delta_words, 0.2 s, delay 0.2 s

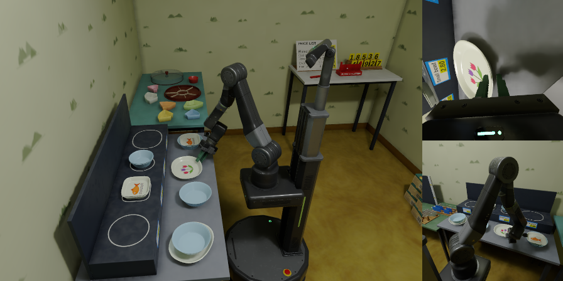R -81 1029 1394, -55 78 -30, 69 62 37, 18. Base. Camera 1055, -1 54 84, 100 1 0

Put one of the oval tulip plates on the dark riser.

R near 2 B500500500
